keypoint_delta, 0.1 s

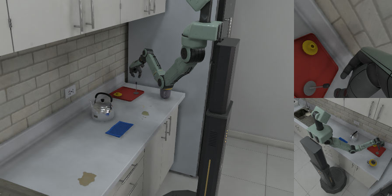R -62 768 2316, 14 94 31, -92 0 39, 15, tips 20 32 148, 21 81 150, 8 53 89, -14 48 79. Base. Camera 1832, 1 39 92, 100 -4 0

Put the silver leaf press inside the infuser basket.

R500503500504500499496500502t500500500i500501500m500500500r500500500
